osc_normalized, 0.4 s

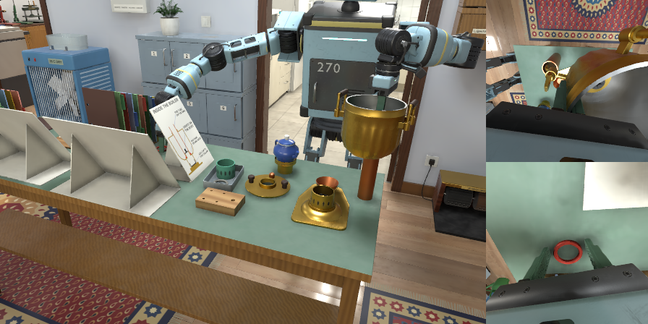R 408 -684 818, 3 -11 -99, 98 20 1, 66. L 549 179 1113, 1 0 -100, 98 -21 1, 5. Base. Camera 1661 178 1458, -84 -33 -44, -37 93 0

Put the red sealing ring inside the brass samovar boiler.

[0.004, 0.001, -0.009, 0.000, 0.000, 0.000, -0.21, 0.000, 0.000, 0.000, 0.000, 0.000, 0.000, 1.00, 0.000, 0.000, 0.000]
